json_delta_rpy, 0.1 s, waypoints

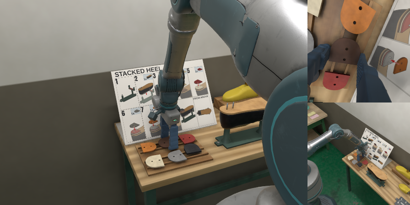R 640 -324 831, 19 -6 -98, 94 -29 20, 64. Camera 25 214 1345, 71 -57 -41, -63 -77 -4

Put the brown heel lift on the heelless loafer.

{"arm": {"position": {"x": 0.3, "y": -0.2, "z": 10.6}, "rotation": {"roll": -0.1, "pitch": 0.0, "yaw": 0.2}, "grip": 0.66}}
